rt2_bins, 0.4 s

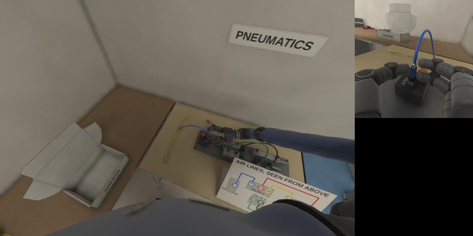R 605 -200 93, -1 99 -13, 100 2 5, 14, tips 0 -19 159, 15 17 160, -15 17 160. Base. Camera 130 -8 923, 60 2 -80, 2 -100 -1

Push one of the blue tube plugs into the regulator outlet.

0 128 131 131 128 130 128 222 128 128 127 128 128 128 128 128 128 128 128 128
